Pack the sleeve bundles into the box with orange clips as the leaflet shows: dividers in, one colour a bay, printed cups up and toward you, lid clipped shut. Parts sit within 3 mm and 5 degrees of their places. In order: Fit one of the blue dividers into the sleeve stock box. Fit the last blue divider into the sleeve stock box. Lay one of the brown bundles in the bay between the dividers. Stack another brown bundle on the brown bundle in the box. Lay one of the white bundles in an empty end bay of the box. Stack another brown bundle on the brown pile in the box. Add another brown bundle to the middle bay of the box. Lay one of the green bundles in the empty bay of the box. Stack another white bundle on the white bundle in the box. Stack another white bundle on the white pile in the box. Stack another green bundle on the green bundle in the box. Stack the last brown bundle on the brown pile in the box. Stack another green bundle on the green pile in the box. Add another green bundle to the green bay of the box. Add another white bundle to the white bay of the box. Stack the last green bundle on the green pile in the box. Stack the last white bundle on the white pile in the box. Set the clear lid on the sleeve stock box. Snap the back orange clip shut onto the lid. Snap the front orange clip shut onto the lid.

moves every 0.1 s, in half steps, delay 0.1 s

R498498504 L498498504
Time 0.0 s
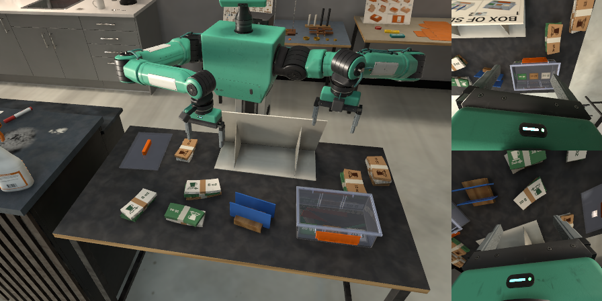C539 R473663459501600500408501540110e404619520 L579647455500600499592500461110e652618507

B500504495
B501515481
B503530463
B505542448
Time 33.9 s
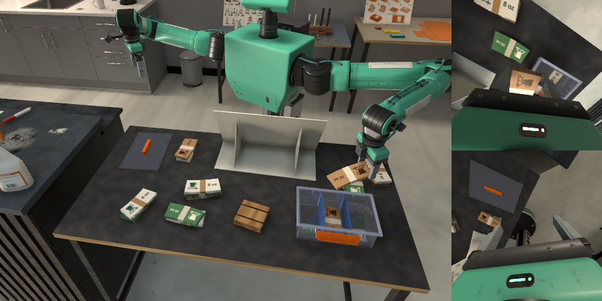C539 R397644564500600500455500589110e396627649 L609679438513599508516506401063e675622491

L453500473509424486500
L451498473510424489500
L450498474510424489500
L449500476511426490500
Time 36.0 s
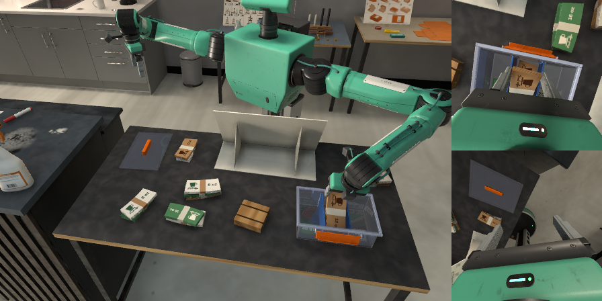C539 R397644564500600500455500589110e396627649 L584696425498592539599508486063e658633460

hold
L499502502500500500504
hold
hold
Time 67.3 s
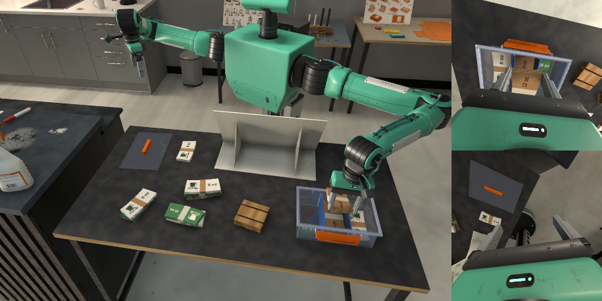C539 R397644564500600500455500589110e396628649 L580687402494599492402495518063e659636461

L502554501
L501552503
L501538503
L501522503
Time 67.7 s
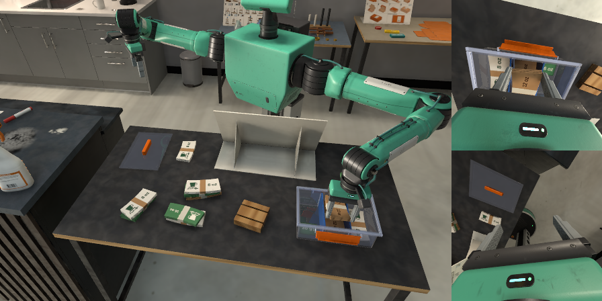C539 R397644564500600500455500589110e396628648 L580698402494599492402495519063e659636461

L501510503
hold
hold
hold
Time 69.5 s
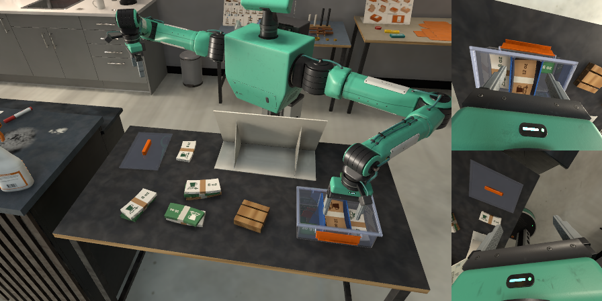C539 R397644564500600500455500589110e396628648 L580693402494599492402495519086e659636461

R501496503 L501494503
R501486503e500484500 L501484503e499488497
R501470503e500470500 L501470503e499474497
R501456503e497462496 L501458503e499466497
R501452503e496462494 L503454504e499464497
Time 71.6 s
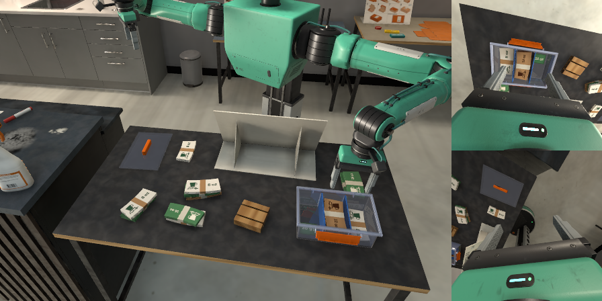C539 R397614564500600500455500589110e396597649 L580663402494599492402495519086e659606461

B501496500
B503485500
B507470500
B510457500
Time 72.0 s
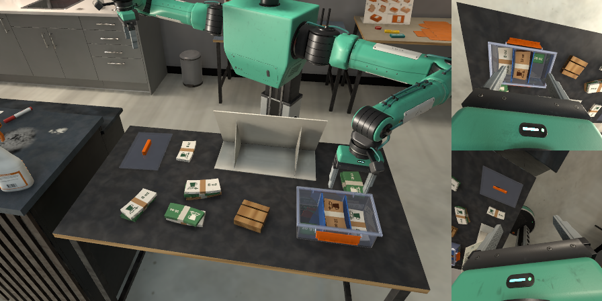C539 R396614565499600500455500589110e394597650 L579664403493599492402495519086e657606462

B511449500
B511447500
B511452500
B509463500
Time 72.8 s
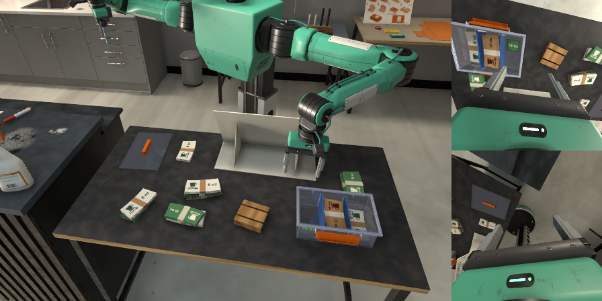C539 R365615581500600500455500589110e365597664 L548663419494600492402496519086e629606478

hold
hold
hold
hold
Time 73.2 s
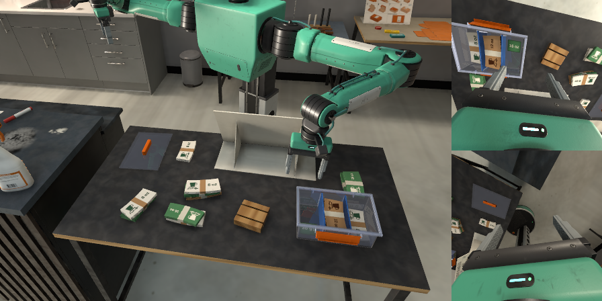C539 R366614580500600500455500589110e366597665 L550663418494599492402495519086e629606477

hold
hold
hold
R501518503 L481508502503490499500
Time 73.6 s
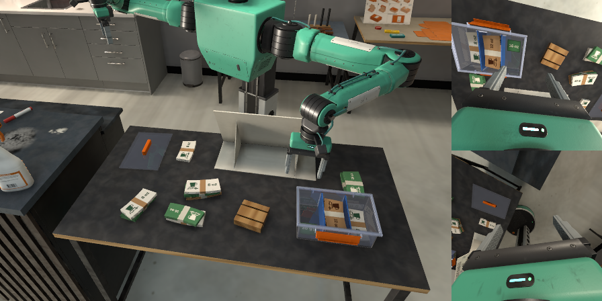C539 R367614580500600500455500589110e366597665 L550663418494599492402495519086e629606477

R498542504 L456518504505478498500
R496570503 L427532505508464497500
R496588503 L405544504510452498500
R498596504 L392552504512446499500
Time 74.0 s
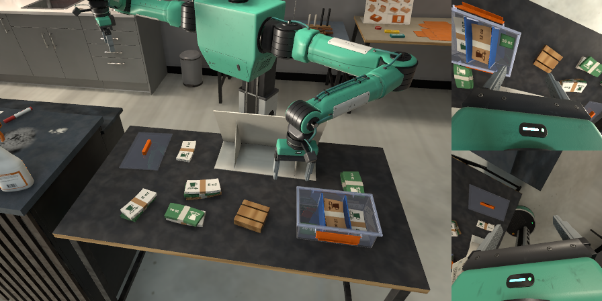C539 R366625580500600500455500590110e367600667 L538669418496600496400496499086e623606470

R500592504 L387552506512444499500
R503568504 L386552508513442501500
R503544504 L385552505512442503500e399510442
R503520504 L386552504511442505500e396512449
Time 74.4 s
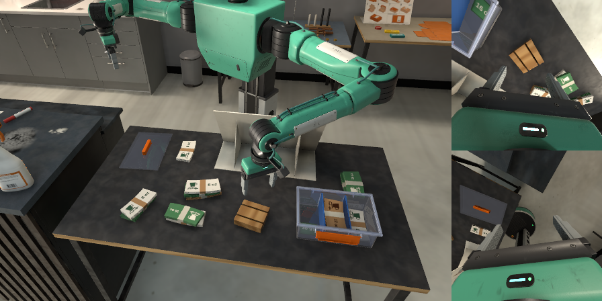C539 R366642581500600500456500590110e369604672 L516679419496600503407498463086e603607454

L384552503510442507500e401516458
L383554505510444507500
L384552503507444508500
L388548503506446510500
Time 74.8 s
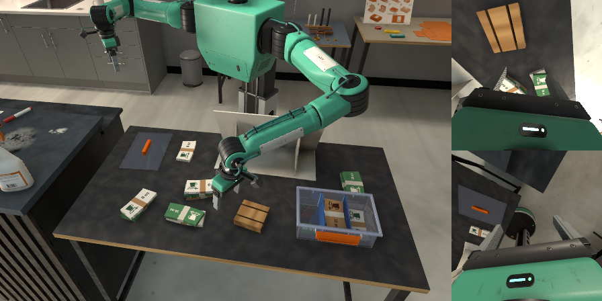C539 R366645581500600500455500590110e370604672 L487693419489599509435499424086e581610444

L400544502506450510500
L425532500505462509500
L452520499502474505500
L478508499
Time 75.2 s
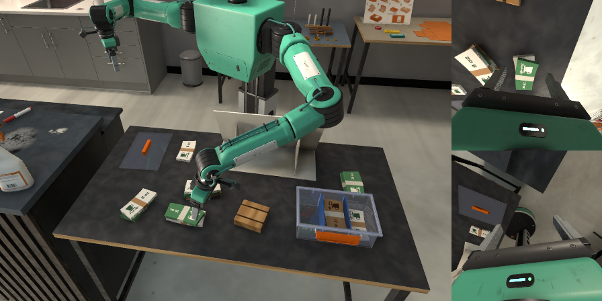C539 R366645581500600500455500590110e370604672 L469701419481598509461500408086e564617441

L496500500499496502500
hold
hold
hold
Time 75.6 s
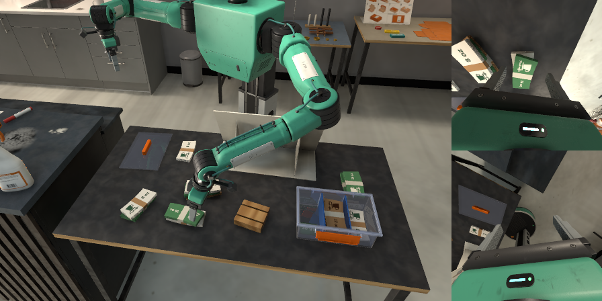C539 R366645581500600500456500590110e370604672 L466703419479598508467500406086e562618441

hold
hold
R502498501 L504500500
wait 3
L498516504e491500500
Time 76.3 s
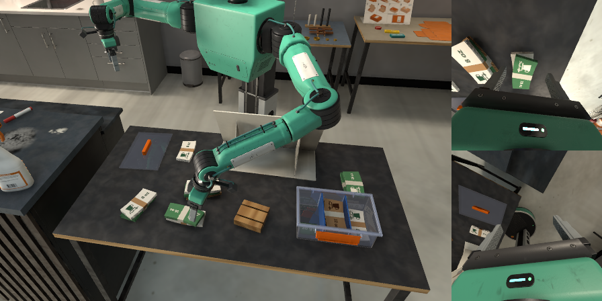C539 R366645581500600500456500590110e370604672 L466703419479598508466500406086e562618441

L497536505
L495552506
L497558507
L499548506499500502500
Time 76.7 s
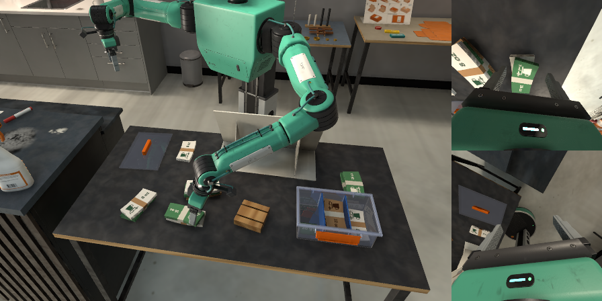C539 R366645581500600500455500590110e370604672 L465708419479598508466500406086e559621441

L500532504
L502514501
hold
hold
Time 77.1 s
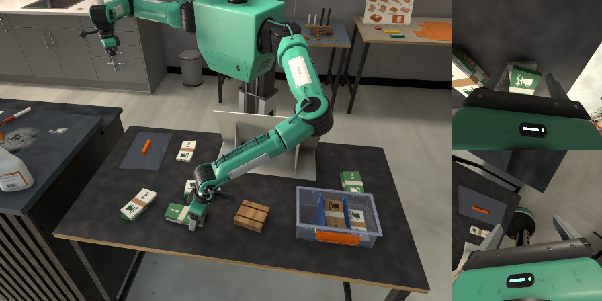C539 R366645581500600500455500590110e370604672 L465718420479597507466500406086e558625442

L502498501500500500470
hold
hold
hold
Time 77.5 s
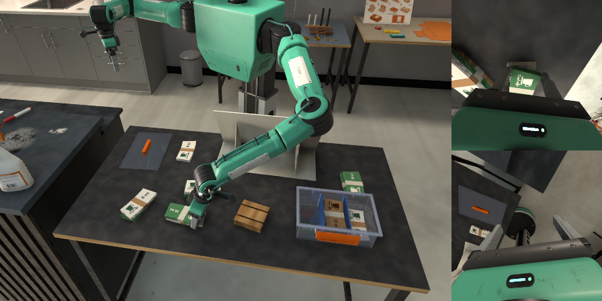C539 R366645581500600500456500590110e370604672 L465718420479597507466500406063e558625442

L504494502
L506474501
L513448500499494497500
L544424501498478490504e533454496
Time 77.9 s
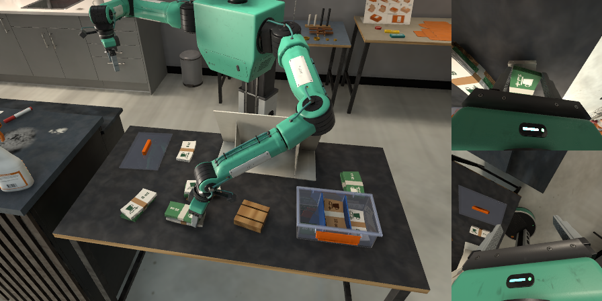C539 R366645581500600500455500590110e370604672 L465714420479597507467500406063e559624442

L579414502500462482500e560438499
L611422499500450476500
L631438500503440470500
L639448501506434468500
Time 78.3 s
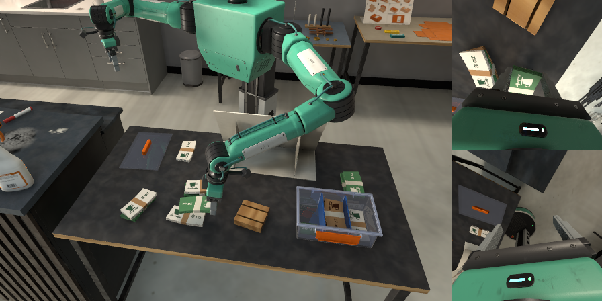C539 R366645581500600500455500590110e370604672 L483698420491600502497502400063e571613442

L641454505511432468500
L641454506514430469500e575474524
L641452506517430473500
L640452508521430474500
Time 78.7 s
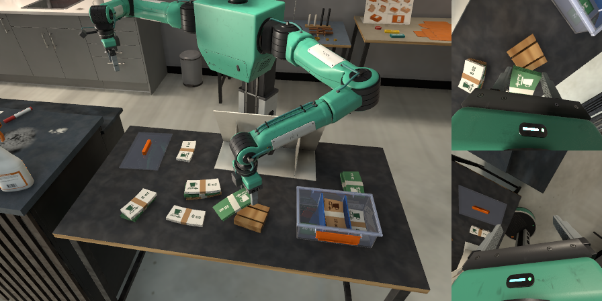C539 R366645581500600500456500590110e370604672 L513688421510599511547505412063e589607447

L637454509524430476500
L634452510527430480500
L632452511530430483500
L626460510530432488500
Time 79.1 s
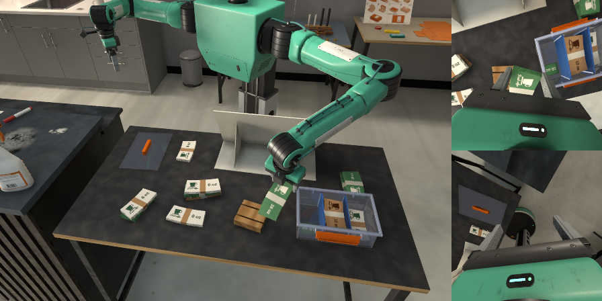C539 R366644581500600500455500590110e370604672 L542678423513593535585508448063e606606456

R501500503 L616472508528436491500
L585492507522452495500
L548510505512472497500
L521512503505488498500
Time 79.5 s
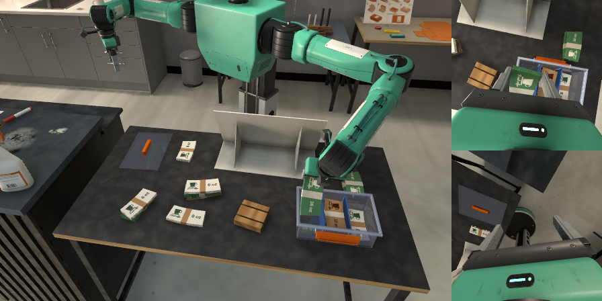C539 R366644581500600500455500590110e370605672 L562674425499584554598510486063e619607466

hold
L499500502
hold
L501498503
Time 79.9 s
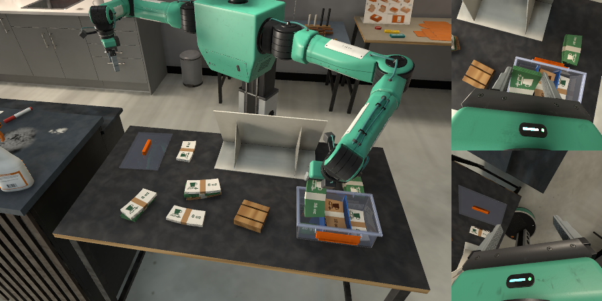C539 R366645581500600500455500590110e370605672 L564676425497583556599509491063e620607467

R501498503
hold
L498496504
hold
hold
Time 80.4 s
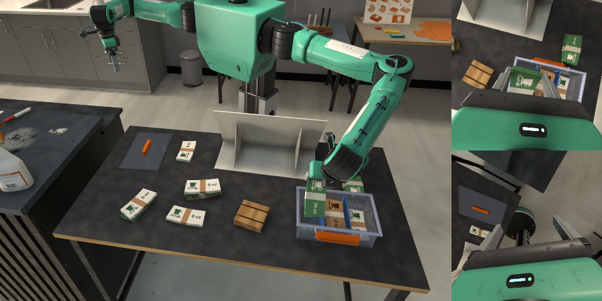C539 R366645581500600500455500590110e370604672 L564675425497583556599509491063e620607467

hold
L500522504
L498546504499500497500
L498566504e480502482
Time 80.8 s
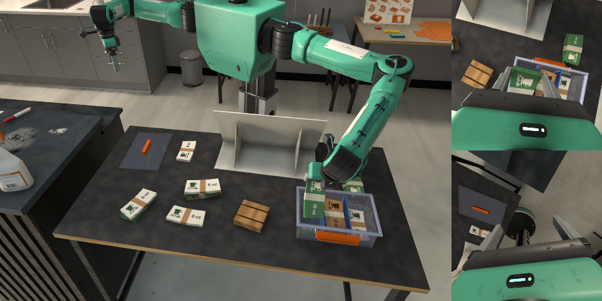C539 R366645581500600500455500590110e370604672 L564679425497583556599509491063e620607467

L501574503e478504481
L501572503e477504478
L501562503
L502544501
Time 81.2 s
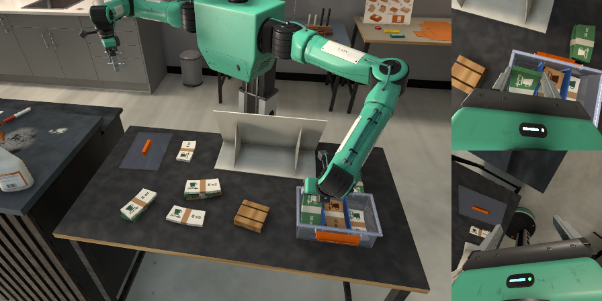C539 R366645581500600500455500590110e370604672 L564694425498583556599508491063e615608463

L501526503
L501510503
hold
hold
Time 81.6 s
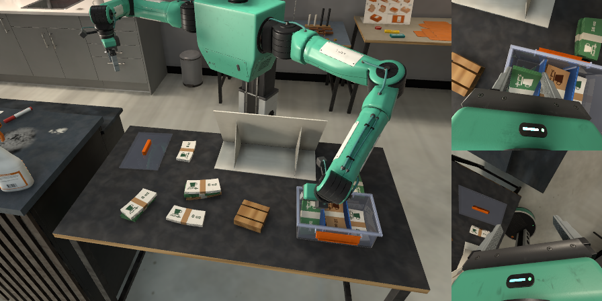C539 R366645581500600500455500590110e370604672 L564699425498583555599508491063e613609462

hold
L502500501501500498523
hold
L501498503
hold
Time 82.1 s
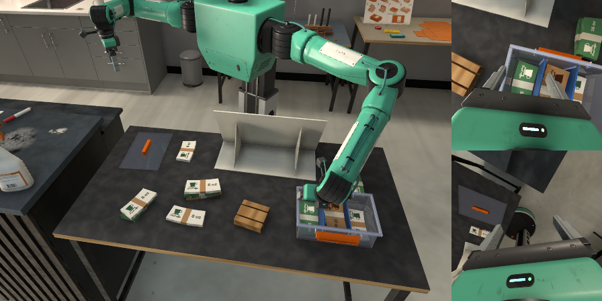C539 R366645581500600500456500590110e370604672 L564700425499583555599508491086e613609461

hold
hold
L497476501
L490454502497506501500
L458450500489524504500
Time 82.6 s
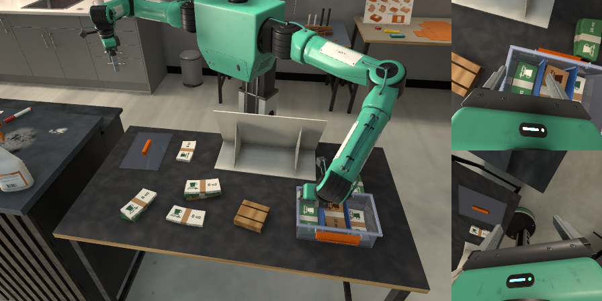C539 R366645581500600500455500590110e370604672 L564698425499583555599508491086e614609462

L421458498480542504500
L393484498473556505500
L380512497472564509500
L376528495473566514500
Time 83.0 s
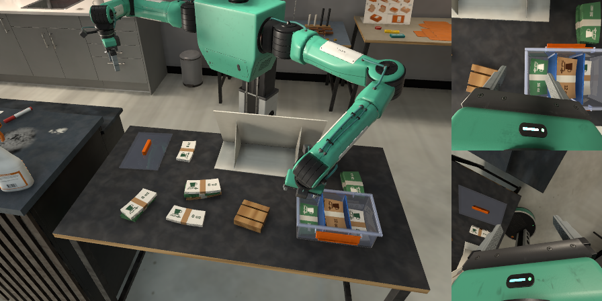C539 R366644581500600500456500590110e370604672 L549690424510590543593507463086e609608458

L376530497474564519500e423504457
L376530497476562522500e423500462
L374530496478564523500
L370530499481564526500
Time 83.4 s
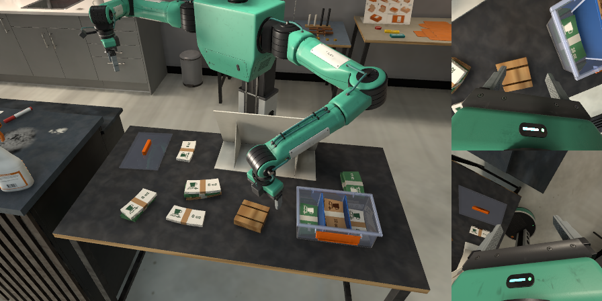C539 R366645581500600500455500590110e370604672 L525696423515597521568506427086e593608449

L368530500485562528500
L368530500488562530500
L369530500492562532500e418520481
L376528501494560531500e426524487
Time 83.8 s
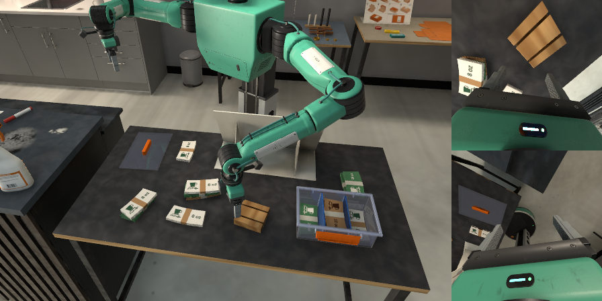C539 R366645581500600500455500590110e370604672 L492704422499600503520503402086e576613443

L385522501497554530500e433534493
L412518503499540522500e446530497
L445512500499526515500e459522498
L476504500500512509500
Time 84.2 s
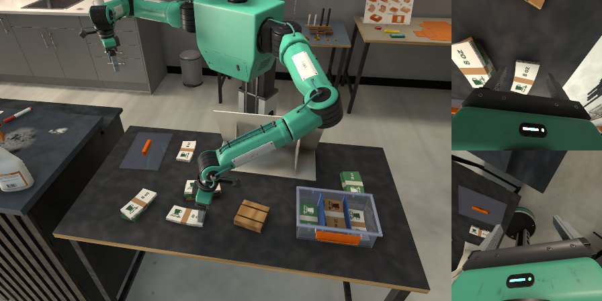C539 R365645581500600500455500590110e370604672 L468709422481598504480501402086e562618441

hold
hold
L504500500500500500500
L502500501
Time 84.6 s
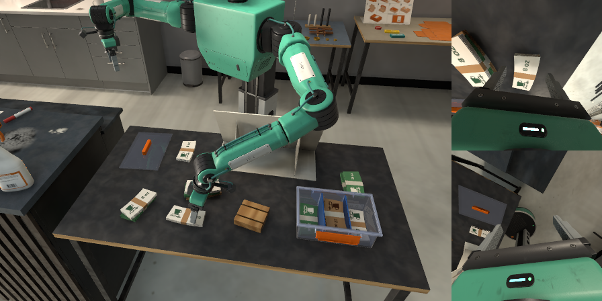C539 R366645581500600500455500590110e370604672 L465710422478597506474500403086e560619441

L502500501
L508512502
L513526500
L515538501
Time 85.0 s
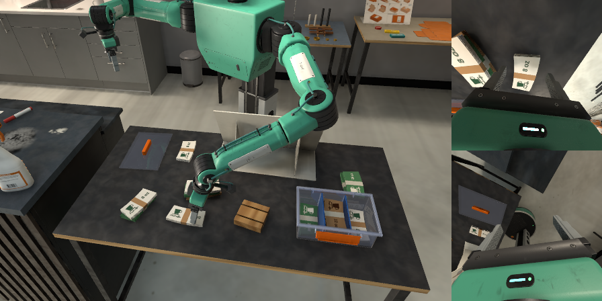C539 R365645581500600500456500590110e370604672 L465711422478597506474500403086e560620441

L513542500
L508538502
L504524502
L502510501
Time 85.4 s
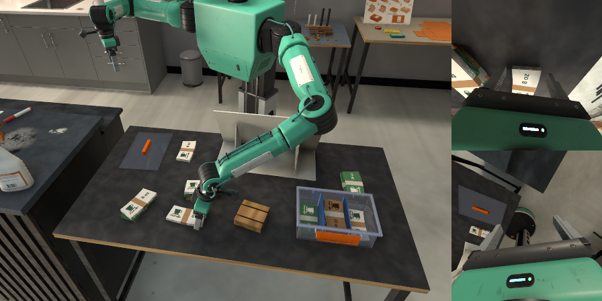C539 R366645581500600500455500590110e370604672 L467720422478597506474500403086e560624442

hold
hold
L501498503500498500470
hold
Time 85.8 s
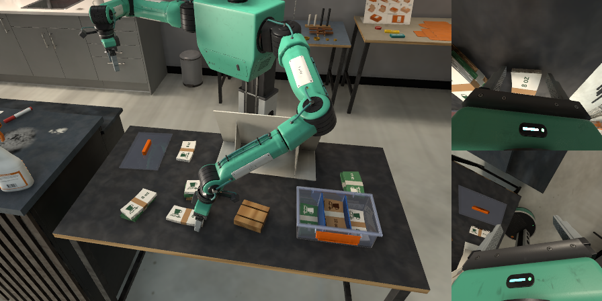C539 R366645581500600500455500590110e370604672 L467721422478597506474500403086e560625442

L502498501500500500500
hold
L502496501
L502476501
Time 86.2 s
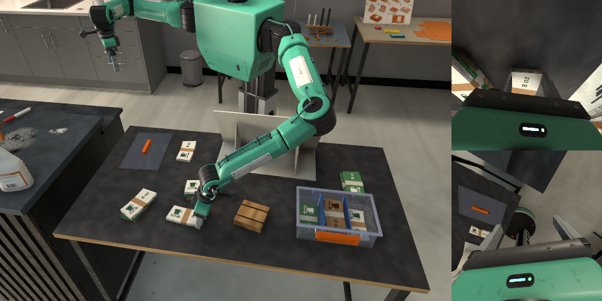C539 R366645581500600500455500590110e370604672 L467721422478597506475500403063e560625442

L504450500500502500500e509472495
L518420500499506497500e522456495
L537400497498510495500e543448498
L565398493497518492500e558452503
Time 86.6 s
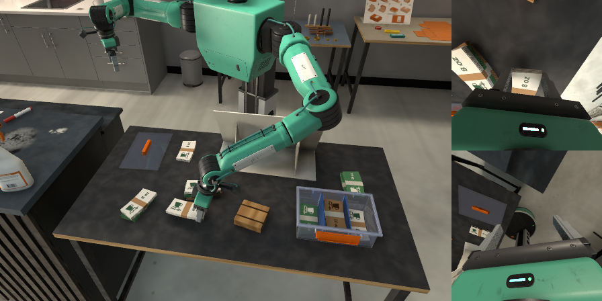C539 R365645581500600500455500590110e370604672 L469709422480598505472500404063e563619441

L591412490494528489500e573454510
L612432488493534486500e575464515
L624452485490538484500e585470522
L629464483487540485500e584480528
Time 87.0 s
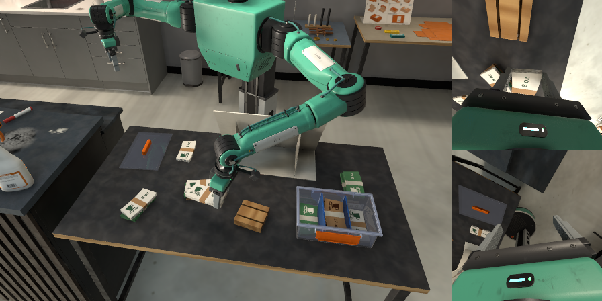C539 R366644581500600500456500590110e370604672 L490691420489599504452498412063e578609444

L632468483487542485500e588484533
L630468482486542487500
L630470482484540486500
L628468481484540488500
